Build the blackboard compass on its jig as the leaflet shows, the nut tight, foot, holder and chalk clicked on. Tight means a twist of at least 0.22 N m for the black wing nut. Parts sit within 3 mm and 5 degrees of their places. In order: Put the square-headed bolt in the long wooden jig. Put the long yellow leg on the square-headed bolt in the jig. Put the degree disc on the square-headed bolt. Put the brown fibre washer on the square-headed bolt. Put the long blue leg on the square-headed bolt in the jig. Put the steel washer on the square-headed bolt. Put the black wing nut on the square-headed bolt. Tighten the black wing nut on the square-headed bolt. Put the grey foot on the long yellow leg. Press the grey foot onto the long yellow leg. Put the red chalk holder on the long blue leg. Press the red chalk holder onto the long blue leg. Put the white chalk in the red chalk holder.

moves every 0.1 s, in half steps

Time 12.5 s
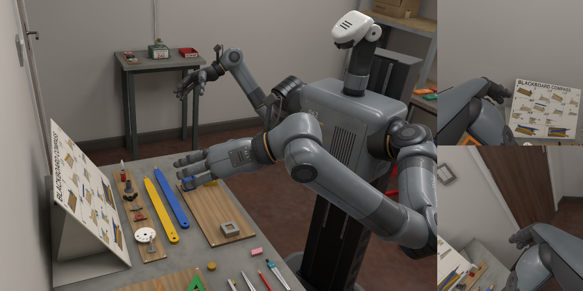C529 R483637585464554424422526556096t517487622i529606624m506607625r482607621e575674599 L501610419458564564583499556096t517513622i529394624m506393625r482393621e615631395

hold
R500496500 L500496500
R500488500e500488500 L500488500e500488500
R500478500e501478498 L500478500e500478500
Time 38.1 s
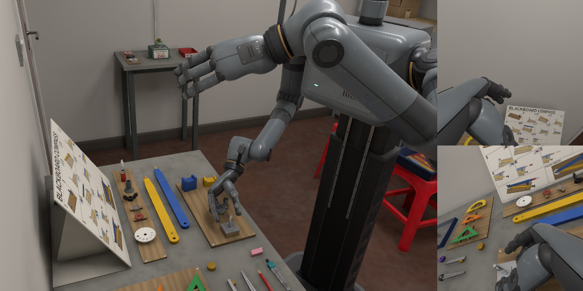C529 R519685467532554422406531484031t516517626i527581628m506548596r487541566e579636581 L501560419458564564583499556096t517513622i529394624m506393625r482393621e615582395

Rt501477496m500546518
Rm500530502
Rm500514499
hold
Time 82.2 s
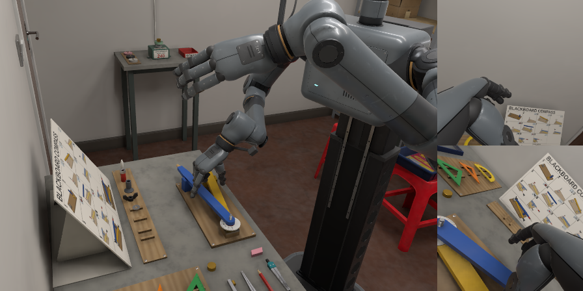C529 R503677490495600506415499447069t516488622i529605624m506543578r487540566e547629588 L501560419458564564583499556096t517513622i529394624m506393625r482393621e615582395

Rm500500497
hold
hold
R473496498498490499500t500502501i499493502
R444492496498480499500t501507501i499487501
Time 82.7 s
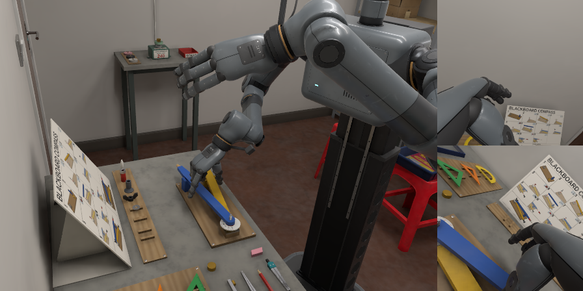C529 R499677490495600505418499442067t516489622i529601625m506544575r487540566e545628589 L502560419458564564583499556096t517513622i529394624m506393625r482393621e615582395

R415492493499472497500t500511501i498485499
R397496491500464496500t500511501i499489496
R384500490500458496500t500511497i499490489
R379506491499458497500t500512491i499488486
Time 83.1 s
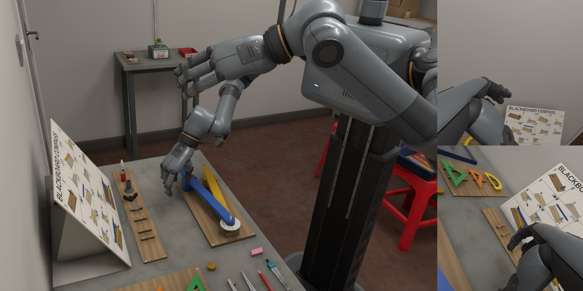C529 R476676488496600505437501422043t517503622i527583618m506544575r487540567e529619588 L501560419458564564583499556096t517513622i529394624m506393625r482393621e615582395

R379512491497458497500t500514485i499489489
R383518492498460495500t500511487i499490494
R390528492497462497500t500510492i500498498
R405540492496468499500t500508497i499496499
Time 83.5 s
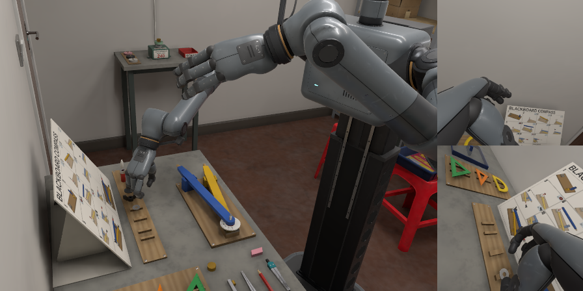C529 R451682486498600502463502407024t517518608i526573609m506544575r487540567e512608578 L501560419457564564583499556096t517513622i529394624m506393625r482393621e615582395

R442546495498480499500t500502499i499494499m500500499
R479546498i500498500
R497530501t501500500i500499500
Rt501508499i500494498m500500498r500500498
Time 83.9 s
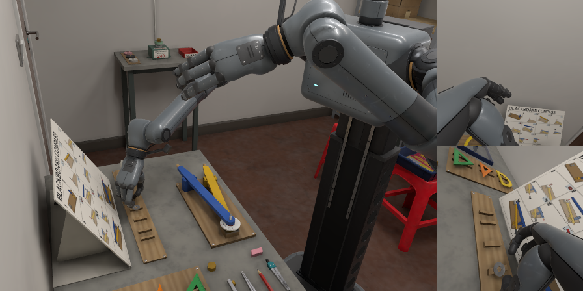C529 R446689485499600502468501405020t517520607i526569608m506544574r487540566e509610569 L501560419458564564583499556096t517513622i529394624m506393625r482393621e615582395

R503500499t500503500i500501500m500500501r500500501
Rt500504499i500497499m500500499r500500499
Rt499498501i500504502m500500501r500500501
hold
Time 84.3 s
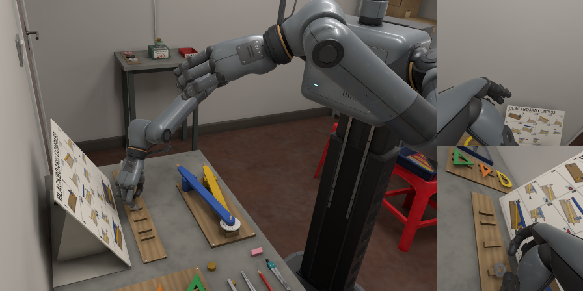C529 R446690485498600502468501405016t517524607i526568609m506544574r487540566e509610569 L501560419458564564583499556096t517513622i529394624m506393625r482393621e615582395

Rt500498501i500503501
Rt500499500
R499502502
R499516502499498502500
R502528501497498501500
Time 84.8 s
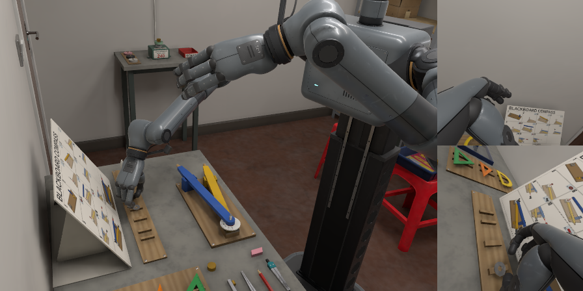C529 R446691485498600502469501405018t517523608i526570609m506544575r487540567e509610568 L501560419458564564583499556096t517513622i529394624m506393625r482393621e615582395

R502532501
R500528500
R500518500
hold
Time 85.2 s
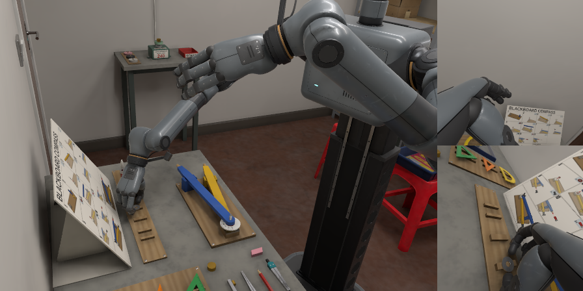C529 R446697485498600501469500405018t517523608i526570609m506544575r487540567e510613566 L501560419458564564583499556096t517513622i529394624m506393625r482393621e615582395

hold
hold
Rt500505500i500495500
hold
Ri499495500
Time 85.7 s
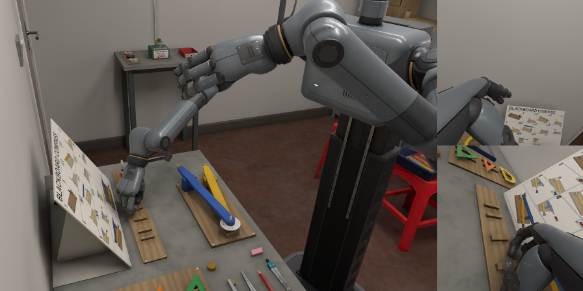C529 R446697485498600501469500405013t517526608i526566609m506544575r487540567e510613566 L501560419458564564583499556096t517513622i529394624m506393625r482393621e615582395

Ri499495500
Rt500501500i500495500
Rt500502500i500495500
Rt500499499i500499499
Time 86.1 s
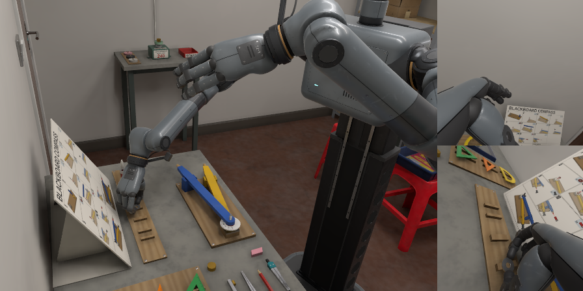C529 R446697485498600501469500405009t517527608i525562609m506544575r487540567e510613566 L501560419458564564583499556096t517513622i529394624m506393625r482393621e615582395

Rt501502499i500498498m500500497r500500497
hold
Rt501504499i500497499m500500497r500500497
Rm500500497r500500497
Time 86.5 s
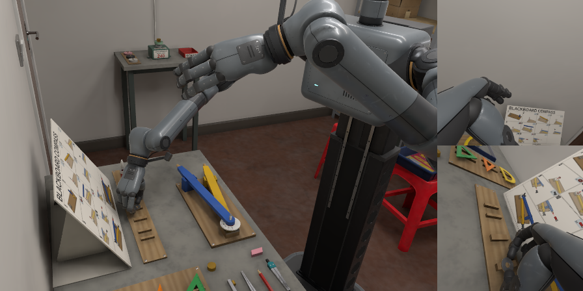C529 R446697485498600501469500405008t518528607i525562609m506544571r487540563e510613566 L501560419458564564583499556096t517513622i529394624m506393625r482393621e615582395

Rt500503499i500496499m500500497r500500497
Rm500500497r500500497
R503490499m500500497r500500497
R504472500
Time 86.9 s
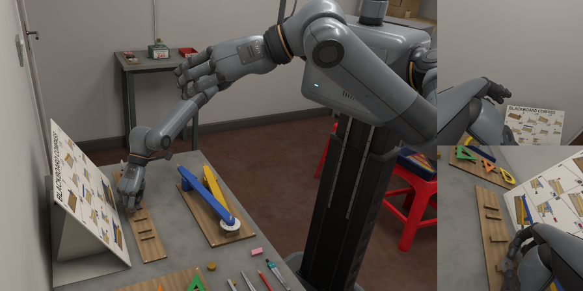C529 R447695485498600501469500405008t517528607i525561609m506544567r487540560e510613567 L501560419458564564583499556096t517513622i529394624m506393625r482393621e615582395

R523458491m500500497r500501499
R556458483
R585466473500498500500
R603474466r500501499
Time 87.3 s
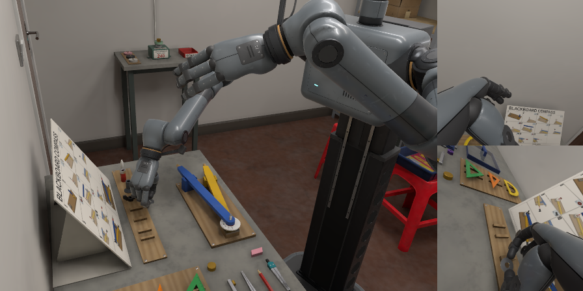C529 R460687481497600501470500405008t517529608i525561609m506544565r487541559e512611574 L501560419458564564583499556096t517513622i529394624m506393625r482393621e615582395

R610478465
R610480465500498500500
R610482465
R610482463
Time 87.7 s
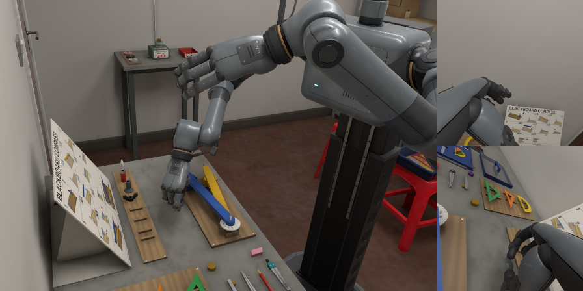C529 R485683473497600501471500404008t517529608i525561609m506544565r487542558e519616579 L501560419458564564583499556096t517513622i529394624m506393625r482393621e615582395

R610482465501498498500
R610480465
R607482466500498500500
R600484467500498500500
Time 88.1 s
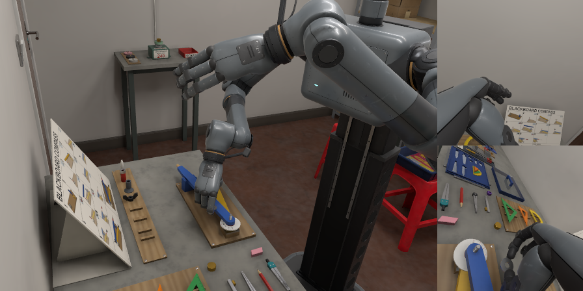C529 R508679465497600501472500404008t517529608i525561609m506544565r487542558e527624577 L501560419458564564583499556096t517513622i529394624m506393625r482393621e615582395

R583492472
R559506480500498500500
R534514489
hold
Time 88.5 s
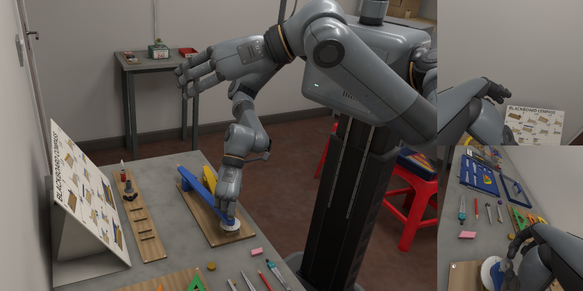C529 R520680462497600501472500404008t517529608i525561609m506544565r487542558e532629574 L501560419458564564583499556096t517513622i529394624m506393625r482393621e615582395

R502502501
hold
hold
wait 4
R496502500
